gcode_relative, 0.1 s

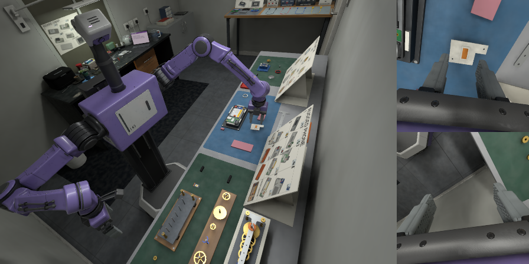R 369 -390 142, 0 0 -100, 97 -25 0, 94. L 550 419 60, 0 0 -100, 96 28 0, 46. Base. Camera 836 -328 801, -50 49 -71, 79 60 -14

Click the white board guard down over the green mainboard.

T2 G91 G1 X0.0 Y0.4 Z-1.9
